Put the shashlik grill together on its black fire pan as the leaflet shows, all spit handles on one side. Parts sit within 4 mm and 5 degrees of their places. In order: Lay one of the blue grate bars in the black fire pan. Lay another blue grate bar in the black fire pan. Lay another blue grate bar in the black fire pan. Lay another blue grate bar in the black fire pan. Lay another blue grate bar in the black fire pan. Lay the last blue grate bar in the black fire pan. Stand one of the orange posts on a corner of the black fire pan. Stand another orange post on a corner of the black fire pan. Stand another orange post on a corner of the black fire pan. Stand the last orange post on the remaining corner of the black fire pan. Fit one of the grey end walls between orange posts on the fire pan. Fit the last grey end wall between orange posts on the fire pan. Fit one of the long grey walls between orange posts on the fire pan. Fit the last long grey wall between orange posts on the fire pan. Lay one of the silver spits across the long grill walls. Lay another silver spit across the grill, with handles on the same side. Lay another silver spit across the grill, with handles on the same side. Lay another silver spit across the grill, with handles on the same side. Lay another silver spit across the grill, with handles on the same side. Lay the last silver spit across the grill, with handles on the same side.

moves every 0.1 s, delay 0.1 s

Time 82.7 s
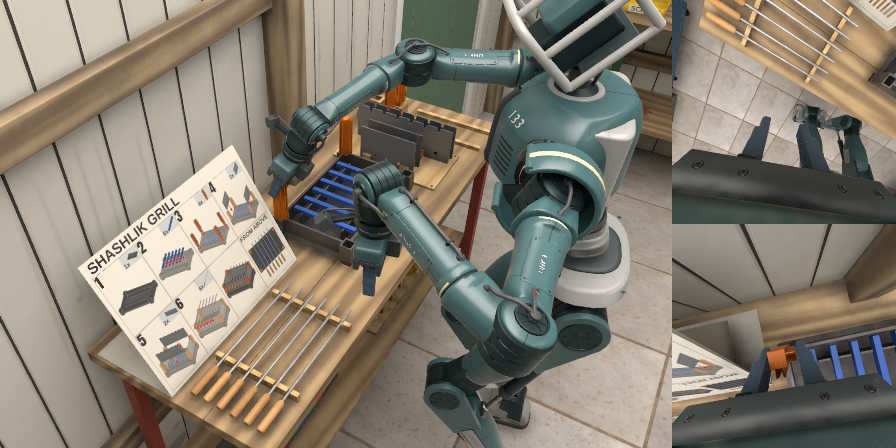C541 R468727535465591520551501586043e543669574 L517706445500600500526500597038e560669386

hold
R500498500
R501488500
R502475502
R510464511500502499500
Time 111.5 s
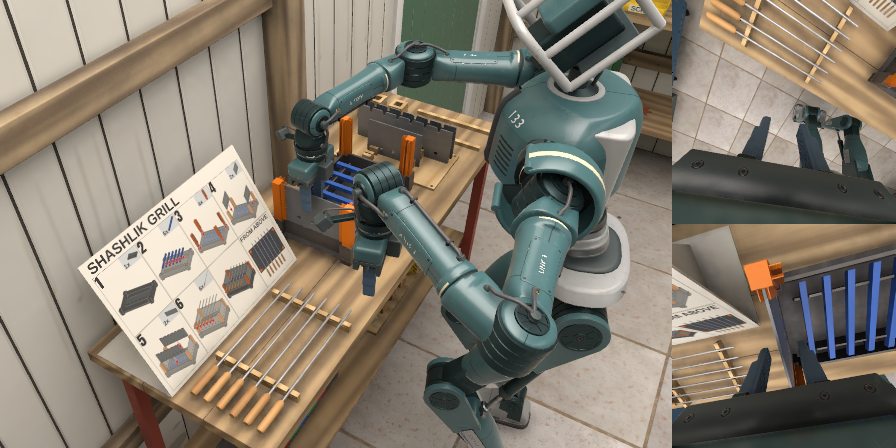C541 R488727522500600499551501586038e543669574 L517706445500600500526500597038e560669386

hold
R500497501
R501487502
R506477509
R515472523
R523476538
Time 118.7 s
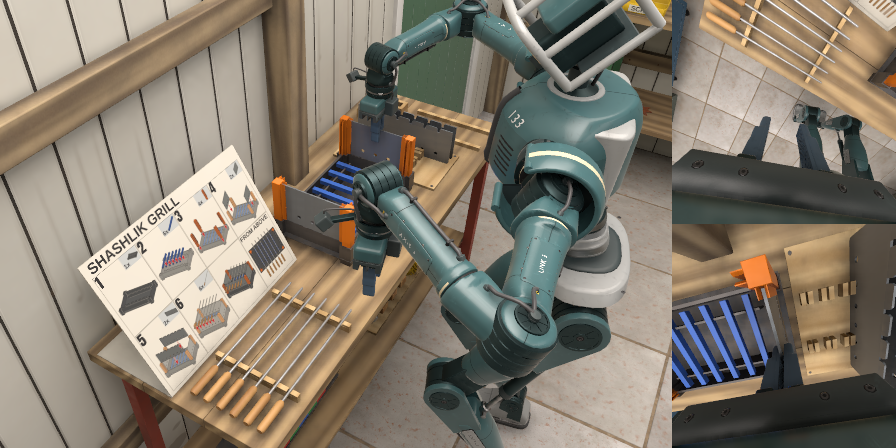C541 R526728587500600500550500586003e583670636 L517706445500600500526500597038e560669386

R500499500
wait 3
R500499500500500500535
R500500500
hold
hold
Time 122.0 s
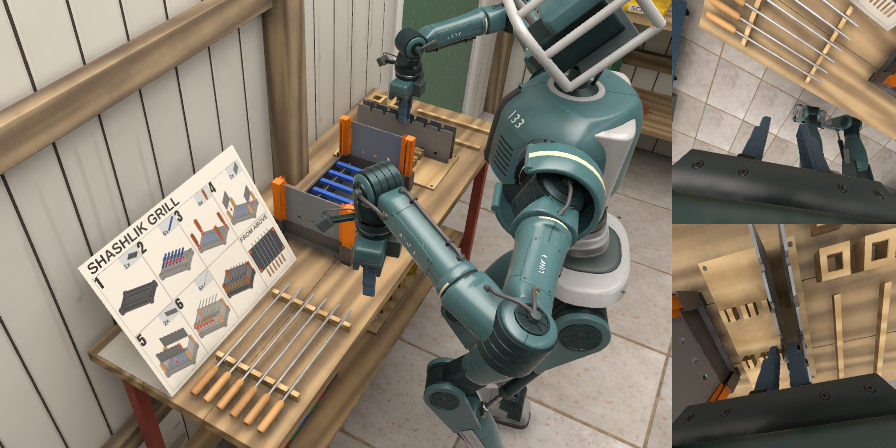C541 R546737619500600500551500586013e616672646 L517706445500600500526500597038e560669386

R500512500
R500506500
hold
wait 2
R500500500500500500487
hold
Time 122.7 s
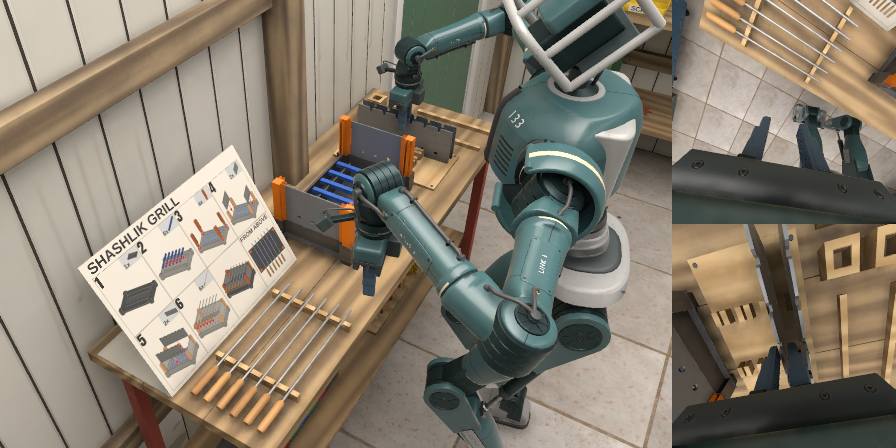C541 R546740619500600500551500586013e616673646 L517706445500600500526500597038e560669386

hold
hold
R499493499
R499481499
R499464500
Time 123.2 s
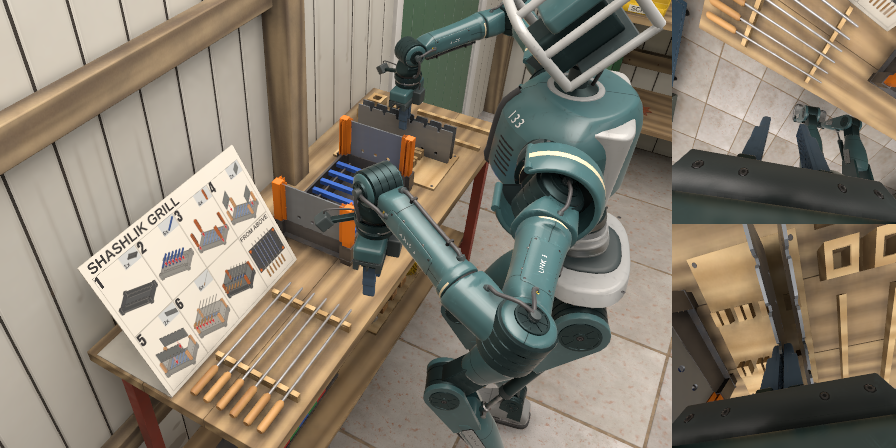C541 R546739619501600500551500586003e616673646 L517706445500600500526500597038e560669386

R500450500
R500444500
R500441500
R497442497500501500500
R490445491e481481497
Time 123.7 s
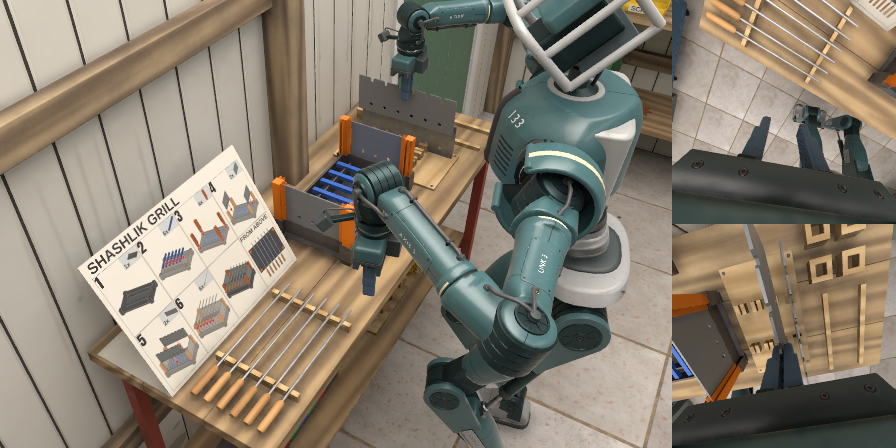C541 R546711619500600500551500586003e614667645 L517706445500600500526500597038e560669386

R479456481501509500500
R466471470501522501500
R458486463500531501500
R458494462500534501500
R460497464500534500500
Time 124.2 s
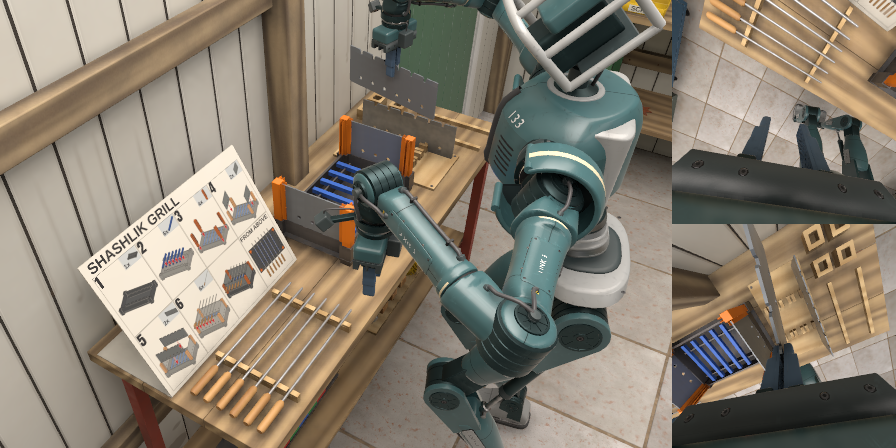C541 R530695605500600500579500562003e591658639 L517706445500600500526500597038e560669386

R462498466500534500500
R463499466500534501500e462490475
R463499467500534501500e465490473
R462498466500534501500e464491468
R461499465500534501500e463493463
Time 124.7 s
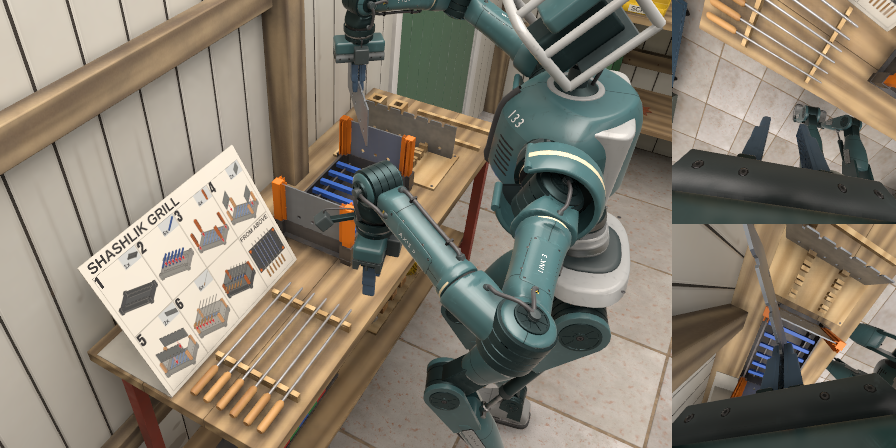C541 R509695586500600500600500500003e569653624 L517706445500600500526500597038e560669386

R459499464500533501500e465494459
R459501464500531500500e467496455
R466504469500523500500
R478508480500511501500
R489508491
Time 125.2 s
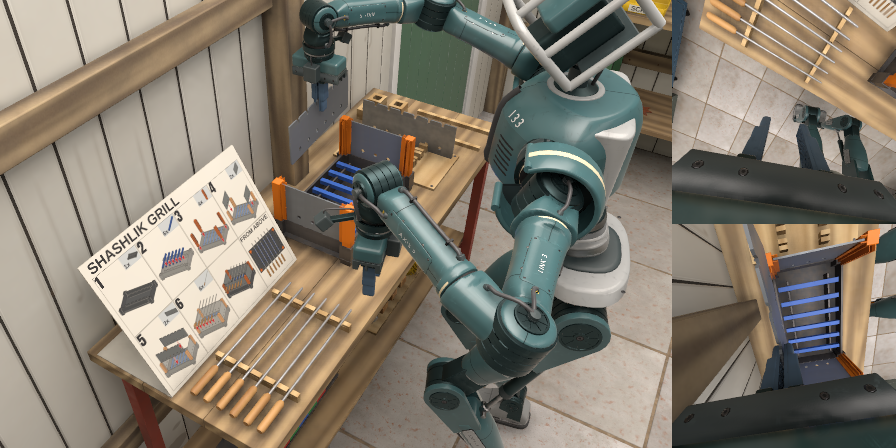C541 R489697567501600500586500450003e553652603 L517706445500600500526500597038e560669386

R496504498
hold
hold
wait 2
R500497501
hold
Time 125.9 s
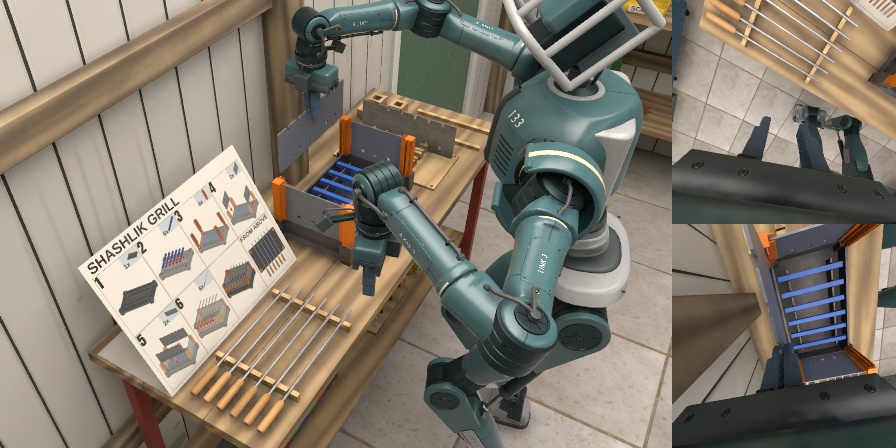C541 R487699566500600500586500449003e553653602 L517706445500600500526500597038e560669386

hold
hold
R501503499
R502508499
R501509499
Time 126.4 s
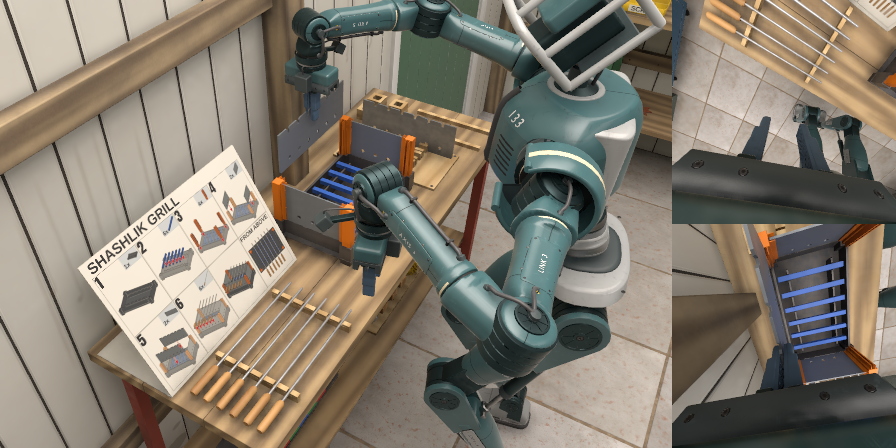C541 R487701566500600500586500449003e553654602 L517706445500600500526500597038e560669386

R500508499
R501511499
R501515500
R500521500
R500526500
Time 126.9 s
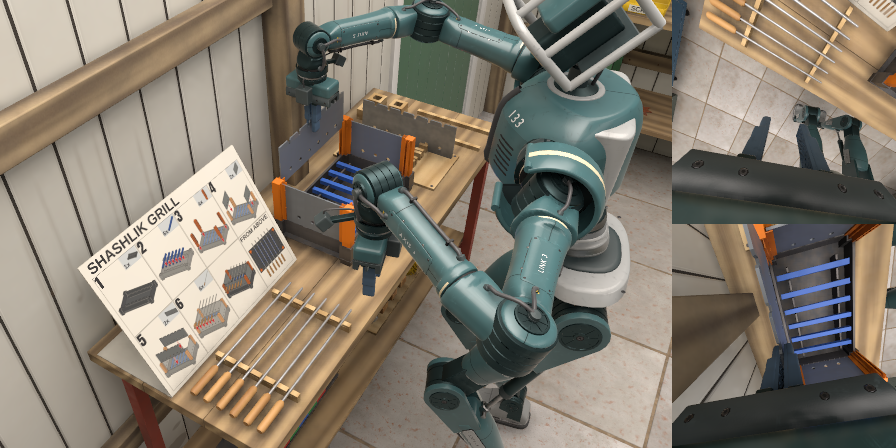C541 R487710566500600500586500449003e552658604 L517706445500600500526500597038e560669386

R501528500
R501528500
R500526500
R500524499
R501517499
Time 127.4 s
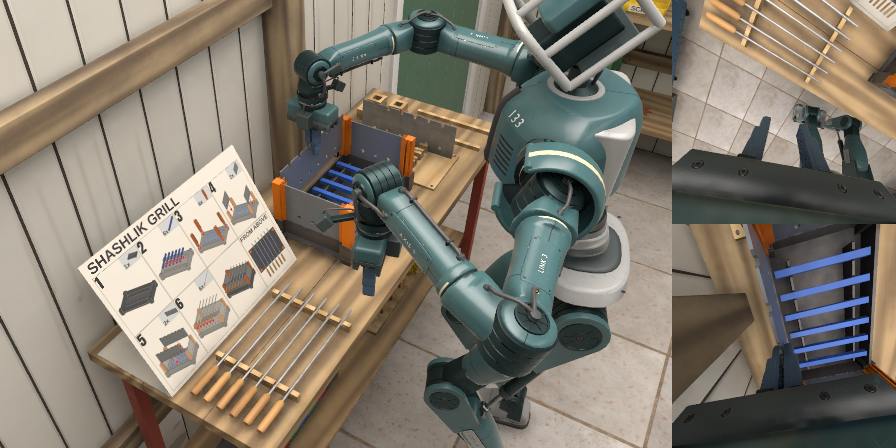C541 R487726566500600500586500449003e552666604 L517706445500600500526500597038e560669386

R501509500
hold
R500500500
hold
hold
R500498500
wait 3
R500500500500500500535
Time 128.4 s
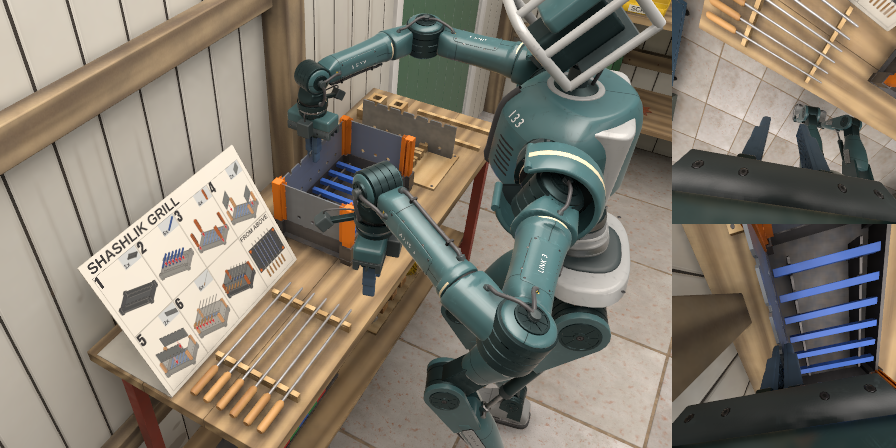C541 R487728566500600500586500449003e552667604 L517706445500600500526500597038e560669386

hold
hold
hold
hold
hold
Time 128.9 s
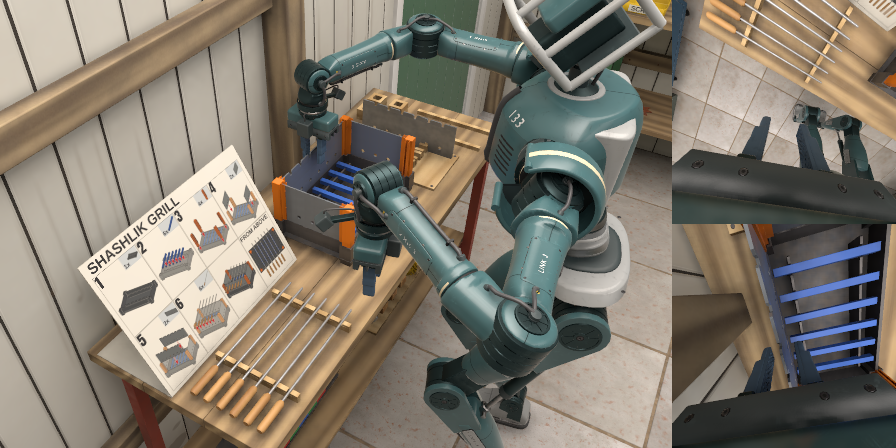C541 R487728566500600500586500449038e552668604 L517706445500600500526500597038e560669386

R500495500
R500482500
R505471504500502500500
R517467516500508500500
R530472529500516500500
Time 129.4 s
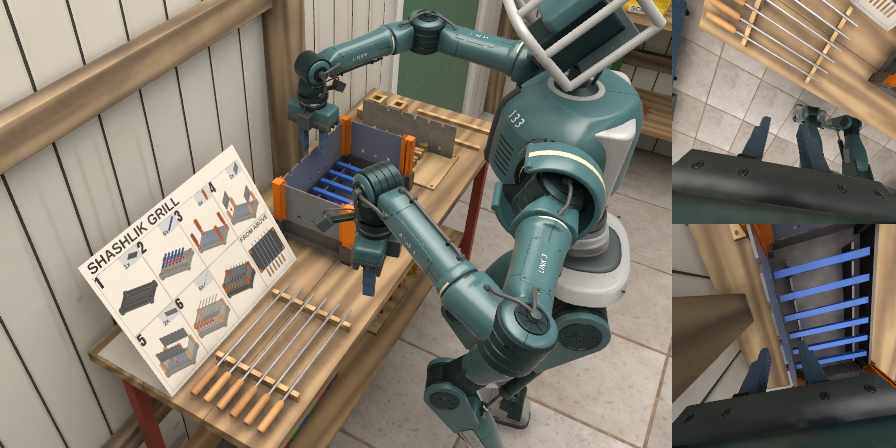C541 R489719567500600500585500447038e555662609 L517706445500600500526500597038e560669386

R541484539500525500500
R546496543500532499500
R546501543500536499500
R544501541500537499500
R542500540500537499500
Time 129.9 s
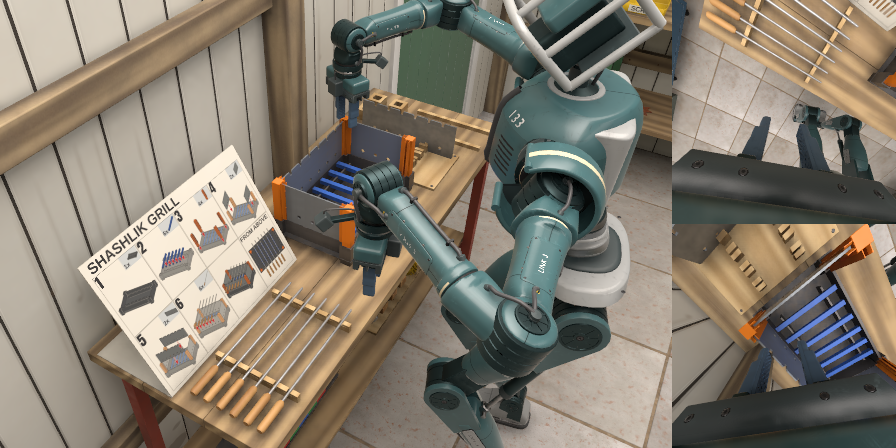C541 R512713589500600500545500411038e577660632 L517706445500600500526500597038e560669386

R542501539500538499500e547501526
R543501540500538499500e551501523
R544500541500536499500
R547500544500535499500
R545506542501531500500
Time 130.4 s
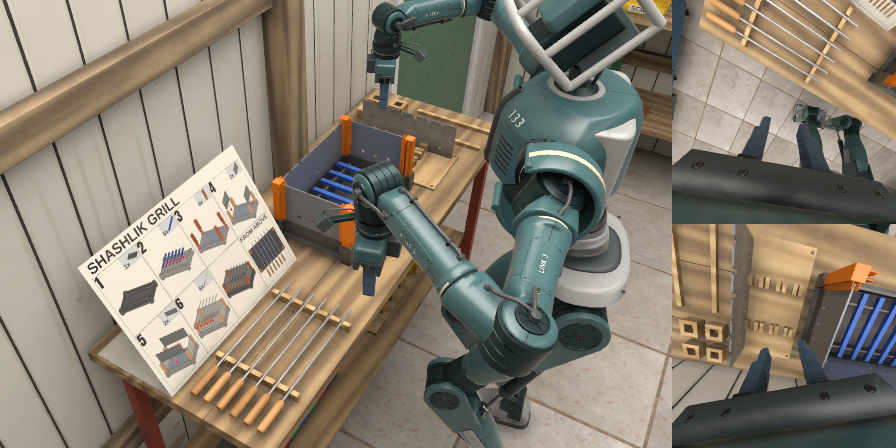C541 R536713611500600499476499403038e607663644 L517706445500600500526500597038e560669386

R536519534501522500500
R525529524500513499500
R512530511
R503524503
R500512500500500500500
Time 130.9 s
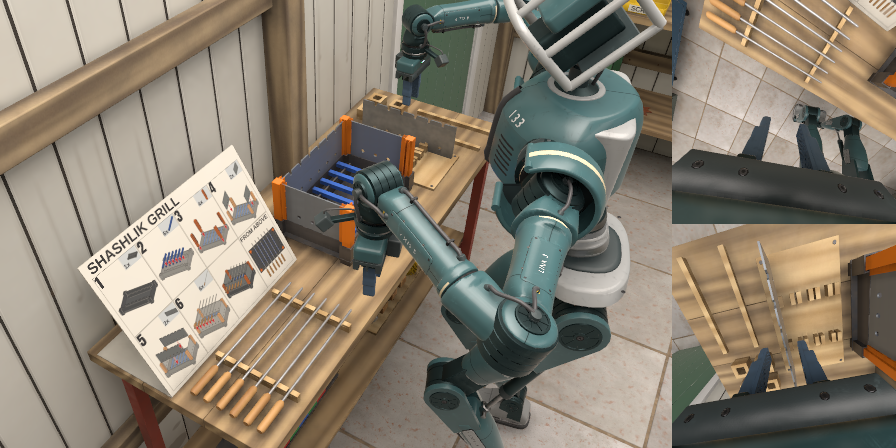C541 R550725624500600500449500414038e622669646 L517706445500600500526500597038e560669386

hold
hold
hold
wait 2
R499500499
hold
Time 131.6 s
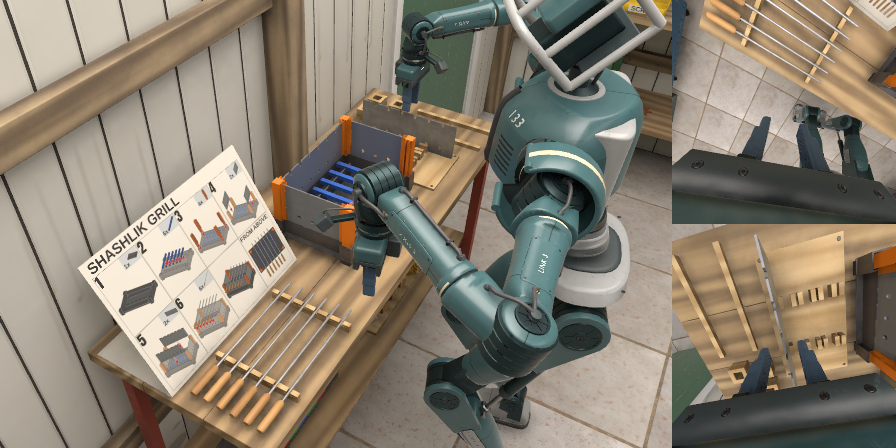C541 R550727624500600499449500414038e622669646 L517706445500600500526500597038e560669386

R499500500
hold
hold
R500511501501500500480
R500521502
R500525502
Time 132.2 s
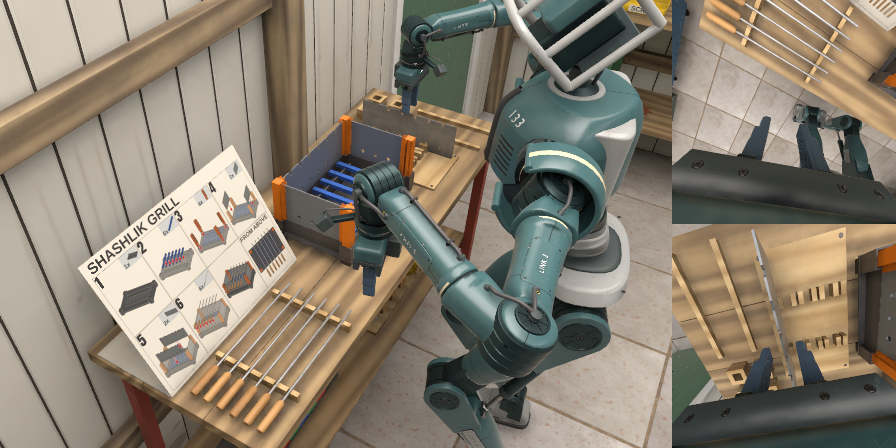C541 R550732625500600500449500414025e621670646 L517706445500600500526500597038e560669386

R500523501
R500518500
R500513500
R499507500
hold
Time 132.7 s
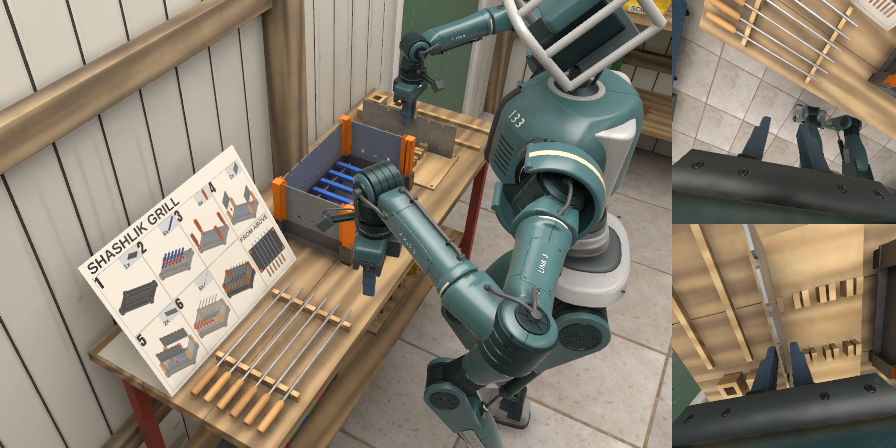C541 R550740625500600500449501414018e620671646 L517706445500600500526500597038e560669386

hold
hold
R500499500500500500482
hold
hold
hold
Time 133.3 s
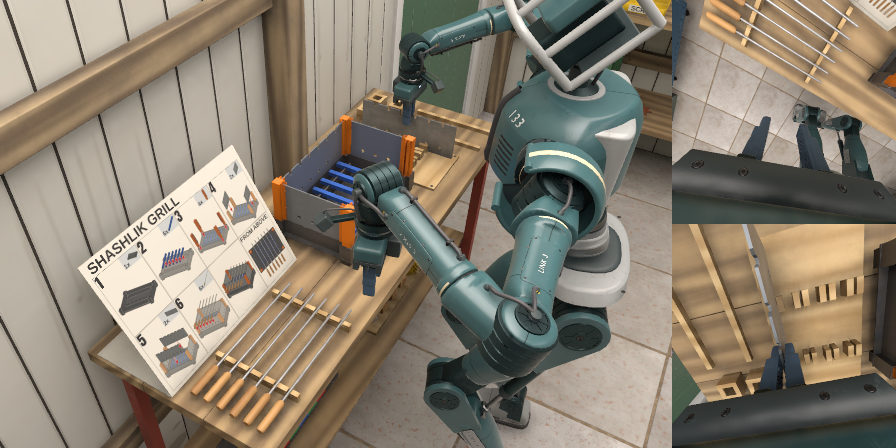C541 R549740625500600500449500414003e620671646 L517706445500600500526500597038e560669386

hold
hold
R500493500
R500481500
R500464500
R500449500e504488499
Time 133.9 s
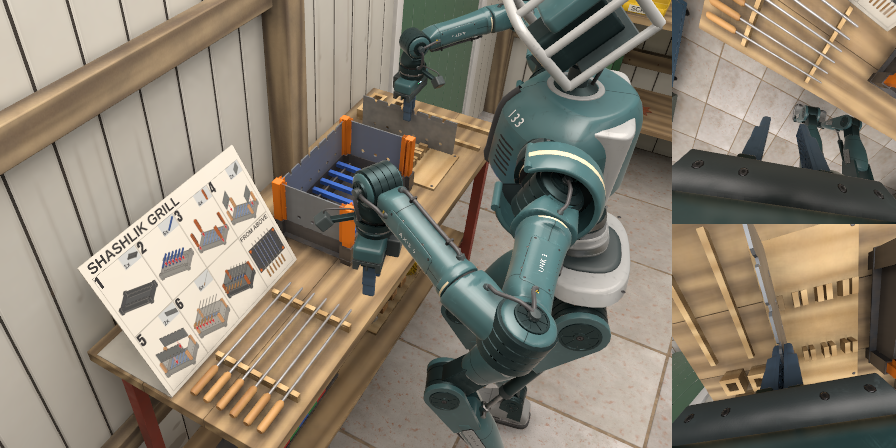C541 R550733625501600500449500414003e621670646 L517706445500600500526500597038e560669386

R500443500e501485499
R500442500
R499444495
R496446487
R491457473501491501500
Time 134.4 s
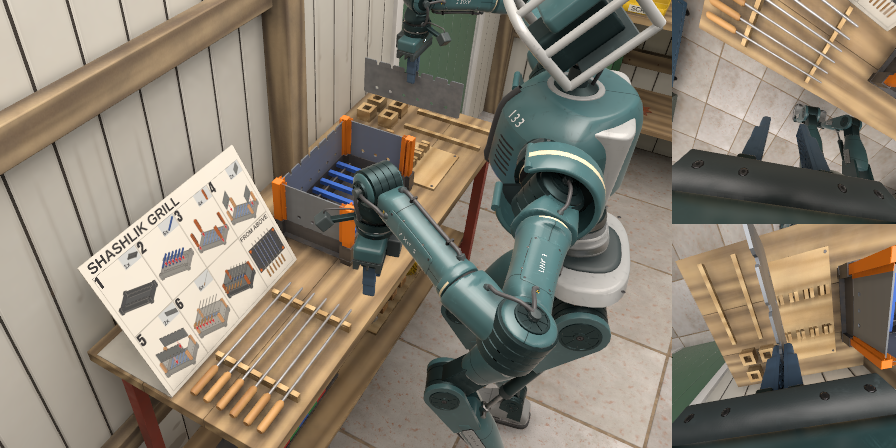C541 R549702622501600500449500414003e619663645 L517706445500600500526500597038e560669386

R486473455500478501500
R484488444500470500500
R484496443500467500500e459485490
R484500445500466500500e459485487
R485501447500465500500
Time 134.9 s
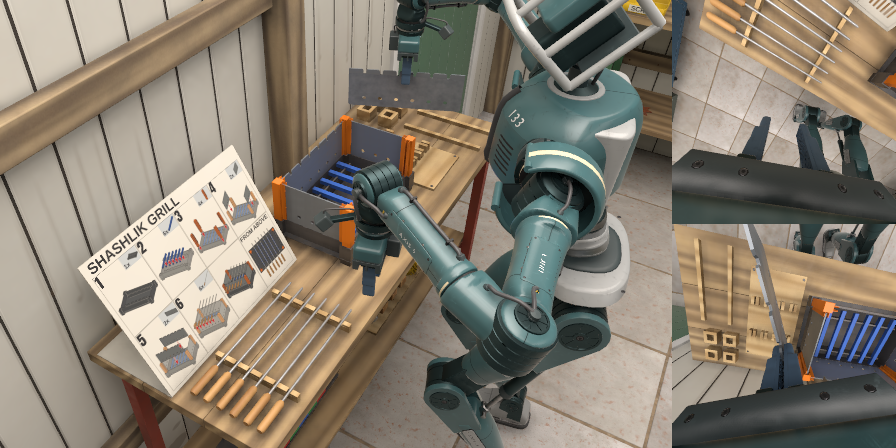C541 R541696594500600501501501400003e598655641 L517706445500600500526500597038e560669386

R485502449500465500500
R485502449499466500500
R485501448499466500500
R484501446499466500500e457494469
R484501445500469500500e457495464
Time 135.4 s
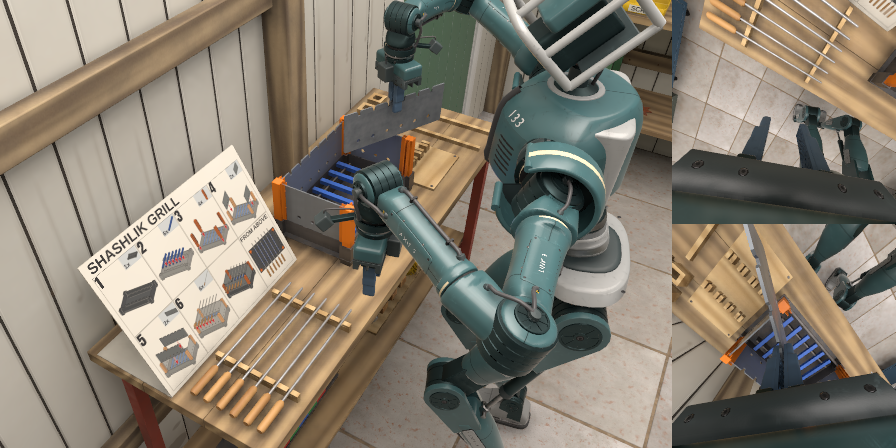C541 R532697566500600500563500422003e574651627 L517706445500600500526500597038e560669386

R484501445500472500500e460496461
R486500453500478500500e469497466
R490499466500486500500e479498474
R494499481499494501500e489499485
R497499493e497499495
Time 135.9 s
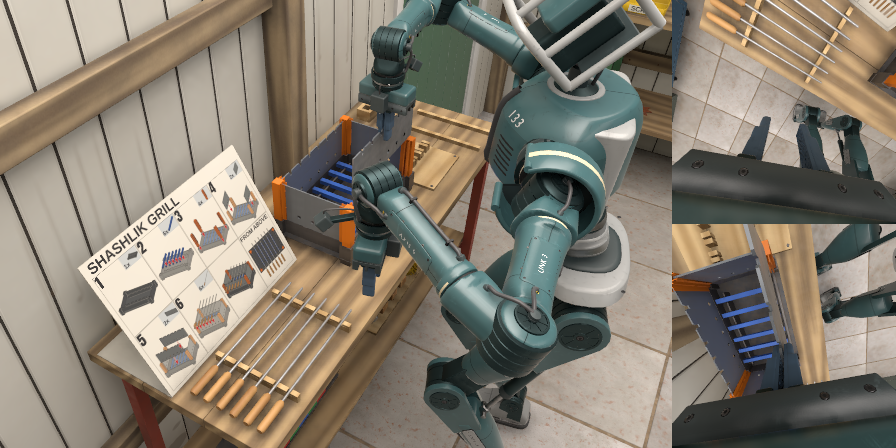C541 R526698543500600500586500449003e559650611 L517706445500600500526500597038e560669386

R499498499500500500500
hold
hold
R501504500
R502509500500500501500
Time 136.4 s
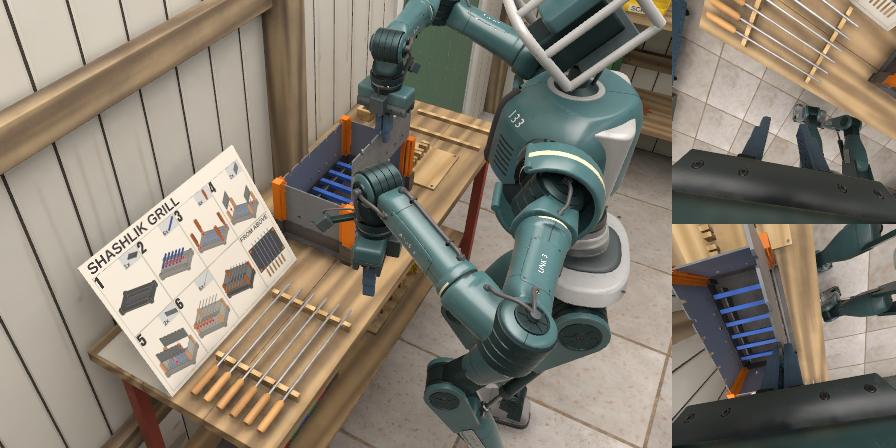C541 R526699543500600500586500449003e559651611 L517706445500600500526500597038e560669386

R501510499
R500508500
R500510500
R501514500
R501521500
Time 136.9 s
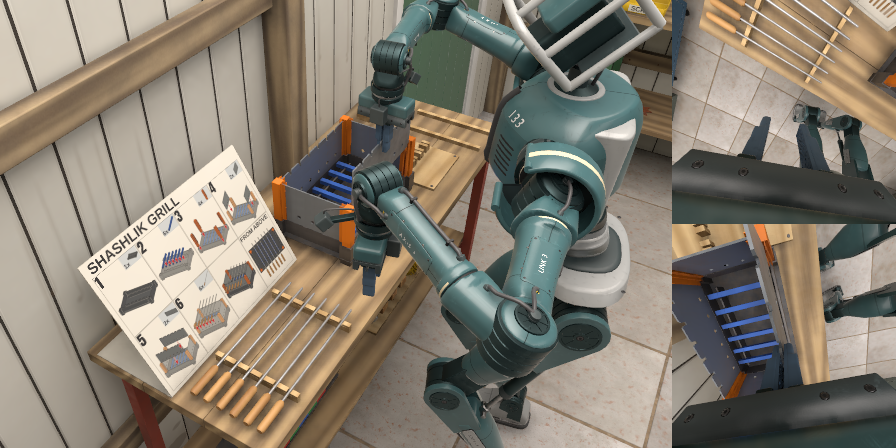C541 R526707543499600500586501449003e558654611 L517706445500600500526500597038e560669386

R500526500
R500529500
R500529500
R501527500
R501524499
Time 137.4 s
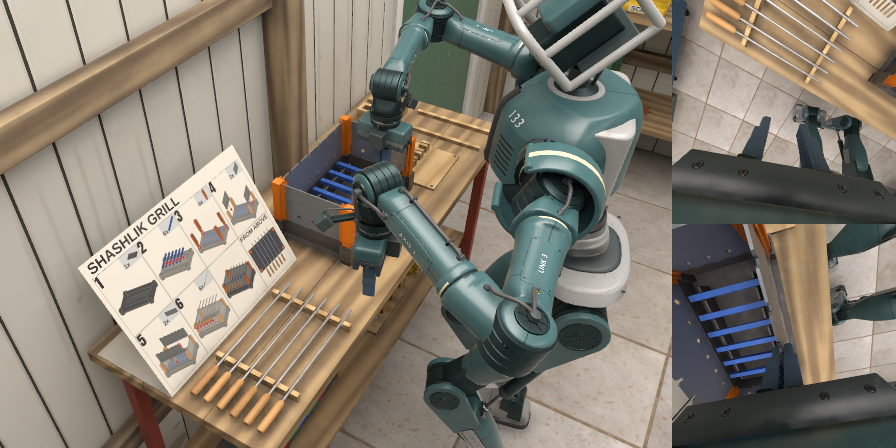C541 R526723543499600500586501449003e557663612 L517706445500600500526500597038e560669386

R500517499
R500509500
R500503500
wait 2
R500498500
hold
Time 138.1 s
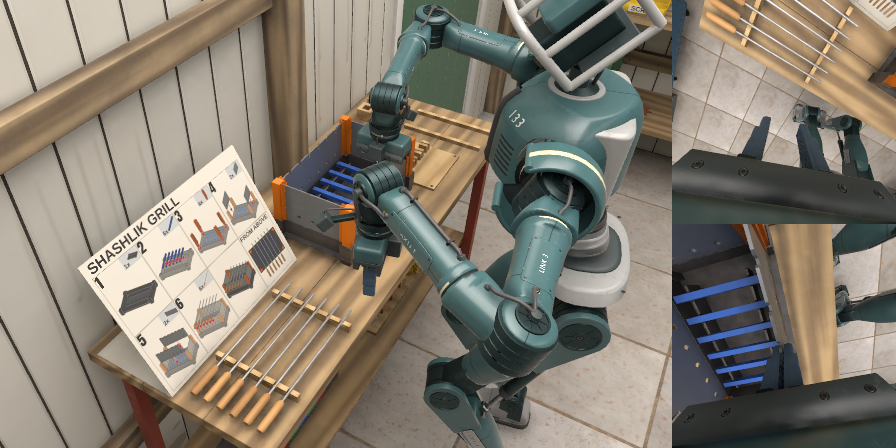C541 R526728543499600500586501449003e556665612 L517706445500600500526500597038e560669386

hold
hold
R500500500500500500535
hold
hold
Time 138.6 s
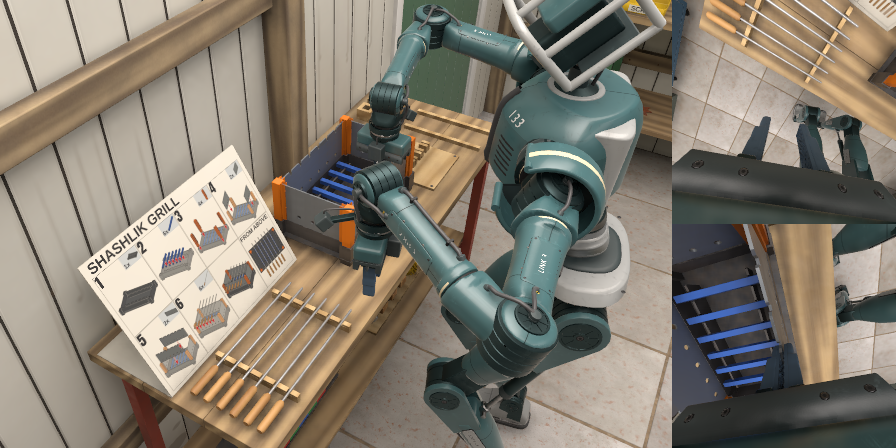C541 R526728543499600500586501449012e556665612 L517706445500600500526500597038e560669386

hold
hold
hold
hold
hold
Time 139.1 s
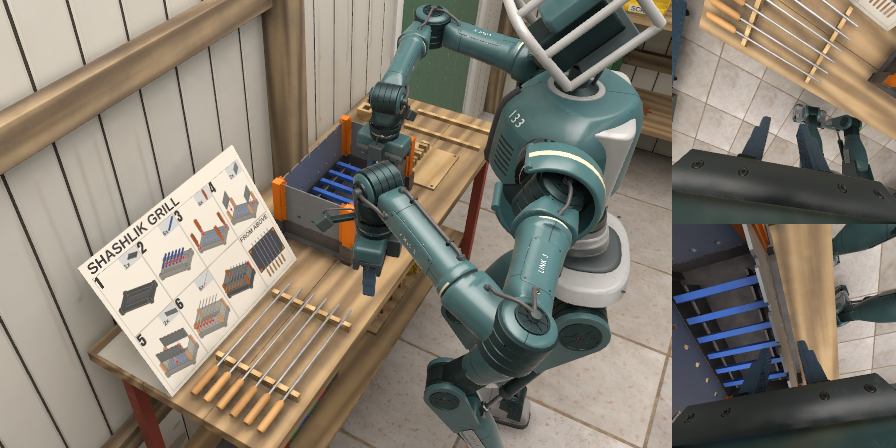C541 R526728543499600500586501449038e556665612 L517706445500600500526500597038e560669386

R500496501 L498503499500503500500
R501486502 L492511497500509500500
R505476508 L486518495500517500500
R512468521 L483523494500527500500
R520468536 L482524493500533500500
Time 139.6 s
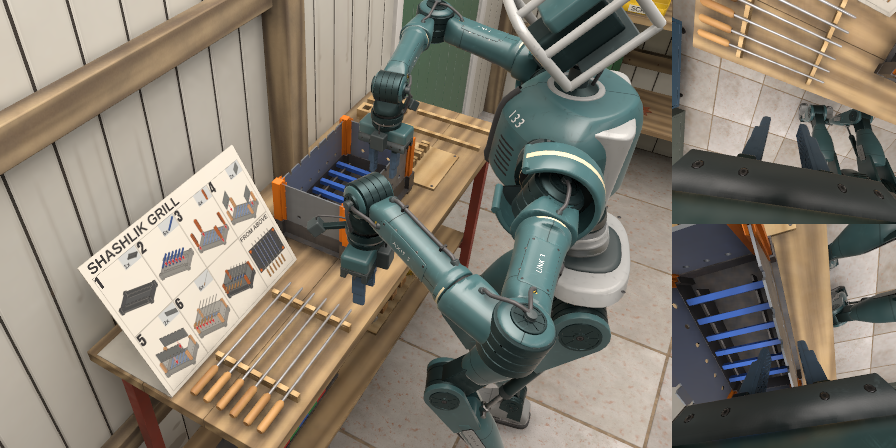C541 R529718547499600500586501449038e560660616 L511714443500600501550499587038e559669386

R527479548 L482523493500535500500
R530490555 L483523494499536500500
R531495557 L484522495499536501500
R532496557e562504536 L484520495500536501500
R532496557e566506530 L485520494500536500500
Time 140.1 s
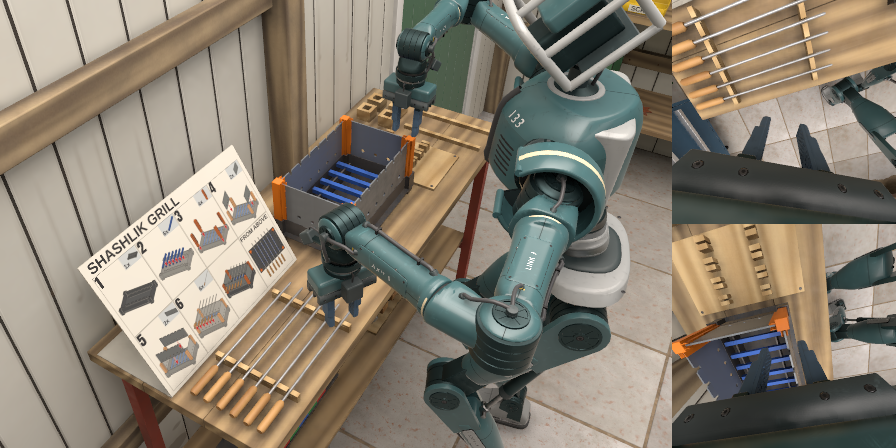C541 R545711576499600500586501449038e589660638 L502726440500600500593500536038e556670388

R532496557e569508523 L484521494500536500500
R532497558500500498500 L483522494500536500500
R531496557 L483523494500536500500
R530496554 L482524494500535501500e490500506
R526497547 L482523494500530501500e489499506
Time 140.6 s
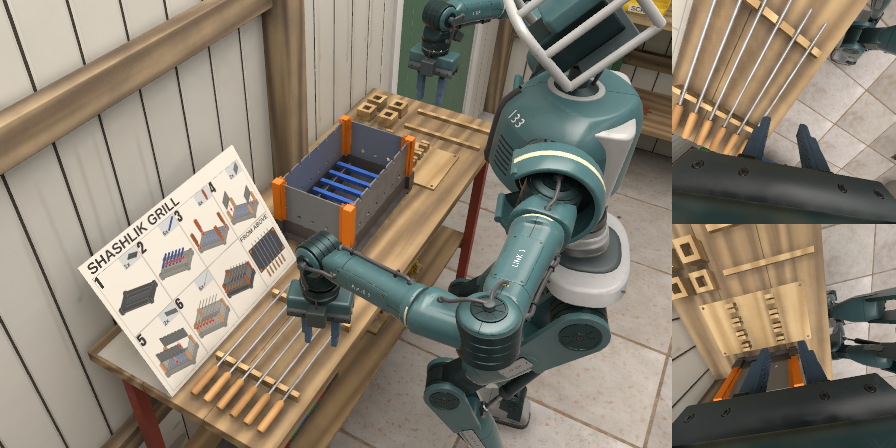C541 R562708607500600499586500449038e625667646 L493739437501600500595500470038e550671391

R519498535 L485519494500522500500e489501505
R512499522 L489514496500514500500e492502504
R505499510 L495507498e497501501
Le499500499
hold
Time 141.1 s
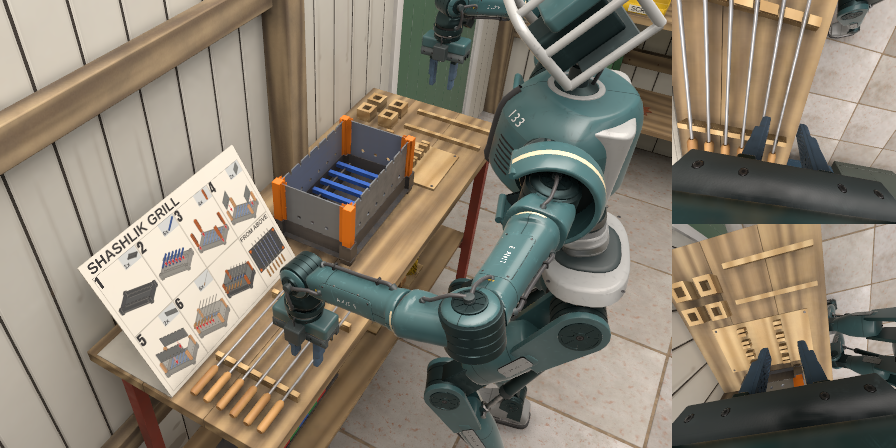C541 R567708618500600499586500449038e636669644 L488745435500600500586500449038e547671393

L500500500
L499504500500500500480
L498513501
L498520502499500501500
L499522501
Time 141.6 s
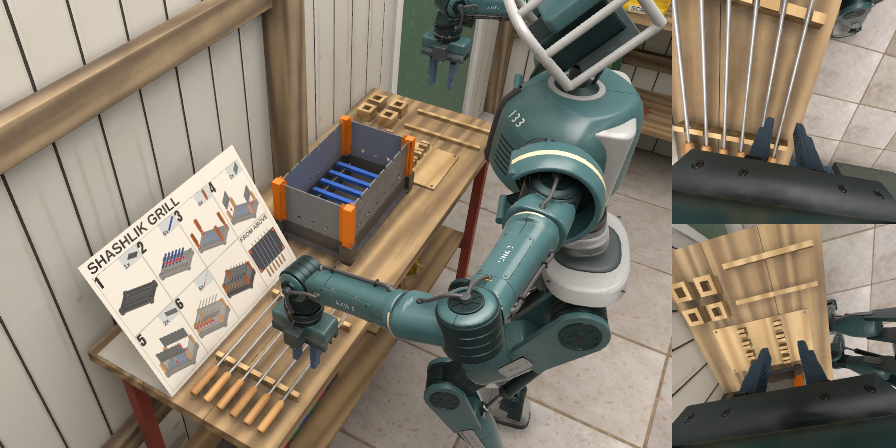C541 R567708618500600500586500449038e636669644 L487750436500600500586500449019e545672394

L500521500
L500516500
L500510500
hold
L500501500
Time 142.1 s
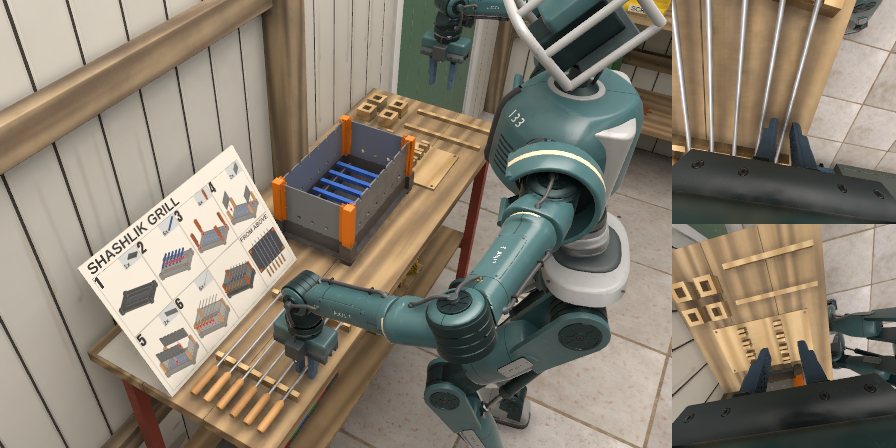C541 R567708618500600500586500449038e636669644 L487757436500600499586500449018e544674395

hold
hold
L500500500500500500483
hold
hold
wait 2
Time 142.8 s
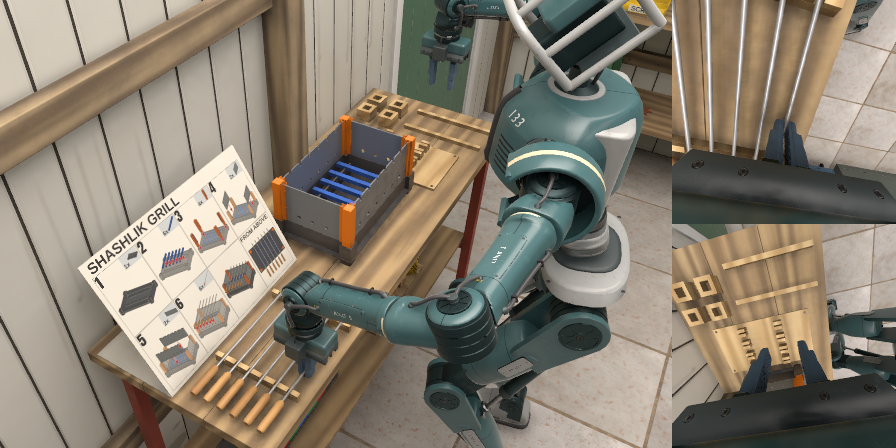C541 R567708618500600500586500449038e636669644 L487757436499600500586500449004e544674395

hold
L500495500
L500483500
L500469500
L500456501
Re499500500 L500448502e507488496
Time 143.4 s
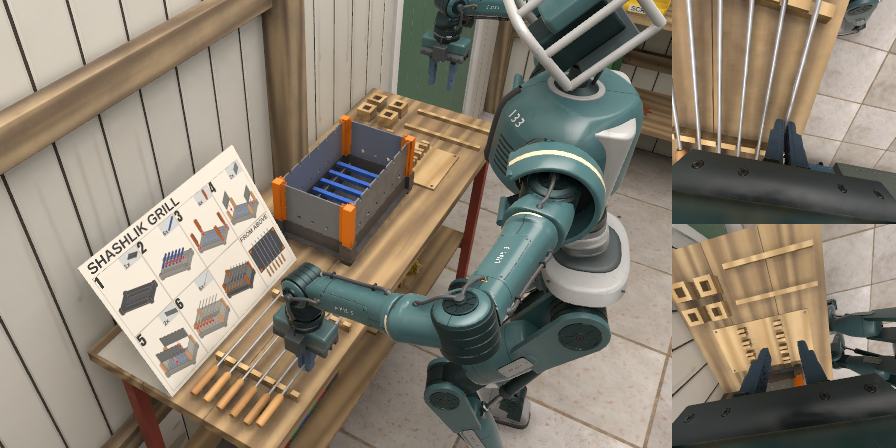C541 R567708618500600500586500449038e636669644 L487748436499600499586500449004e547672393

L501446503
L502449512500497499500
L504456527501491499500
L507467543500484500500
L510481555500477500500e475486520
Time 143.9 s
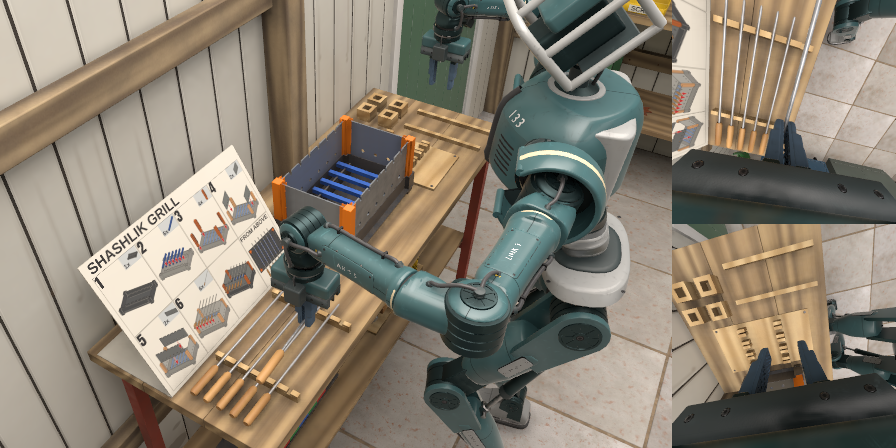C541 R567708618500600500586500449038e636669644 L489721444500600500590500457004e544666395

L510491561500472500500
L510495561501468500500
L510497560501466500500
L510497559501465500500
L510496558501465500500e473489539
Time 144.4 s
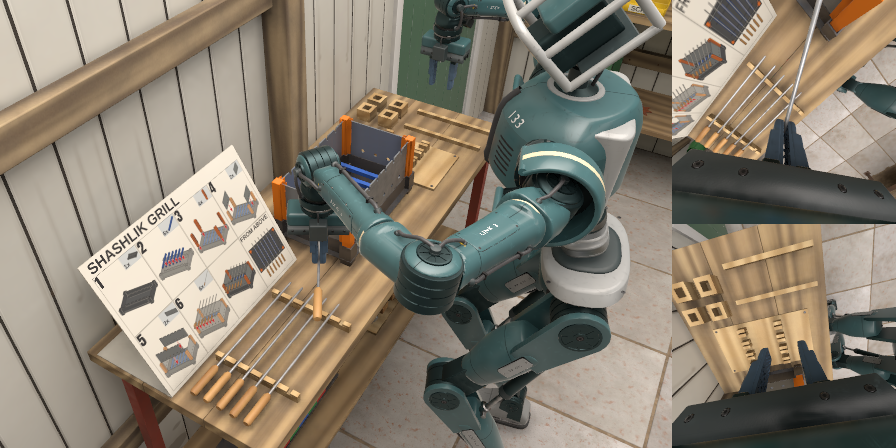C541 R567708618500600500586500449038e636670644 L495716477500600499599500513004e527660412

L510496558501465501500e476487542
L510496559501466501500e478488546
L510496560501467500500e480490552
L511496561501469500500e484490554
L511498558501471500500
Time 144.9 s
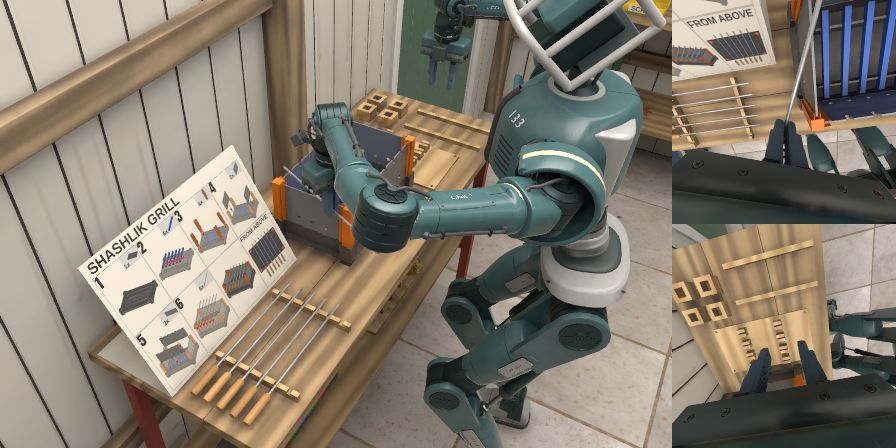C541 R567708618500600500586500449038e636669644 L500714509500600500572500570004e515653439

L509501549501477501500
L506507533500489500500
L503508518500497500500
L501505507
hold
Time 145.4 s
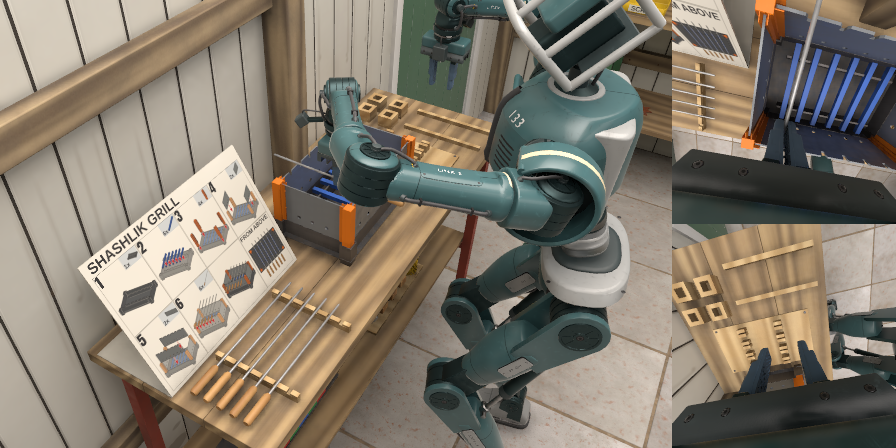C541 R567708618500600500586500449038e636669644 L504717529500600500551500586004e513654455

hold
L499506499
L499512499501500499500
L499512499
L499509499
